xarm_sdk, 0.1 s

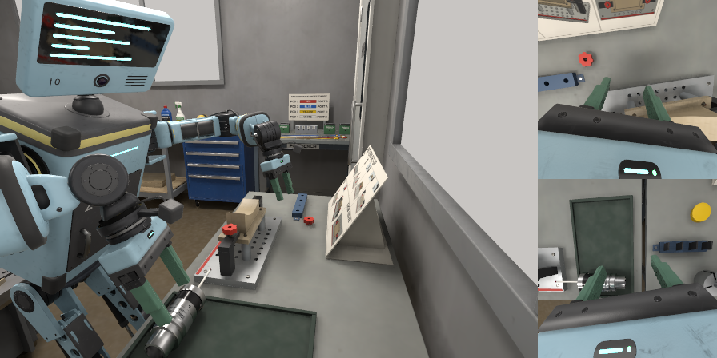R 479 -329 191, 38 6 -92, 18 -98 1, 78. L 565 234 153, 30 -12 -95, -35 -94 1, 58. Base. Camera 714 -667 508, -21 93 -32, 98 21 -2
right.set_servo_cartesian([479.1, -328.6, 191.1, 179.5, -22.8, 10.7])
right.set_gripper_position(602)
left.set_servo_cartesian([565.3, 234.2, 153.1, 179.5, -18.8, -20.5])
left.set_gripper_position(451)
base.move(0.0, 0.0, 0.0)

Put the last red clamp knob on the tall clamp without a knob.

right.set_servo_cartesian([479.1, -328.7, 191.3, 179.5, -22.8, 10.7])
left.set_servo_cartesian([590.3, 278.2, 138.0, 180.0, -18.9, -12.7])
base.move(0.1, 0.1, 0.0)
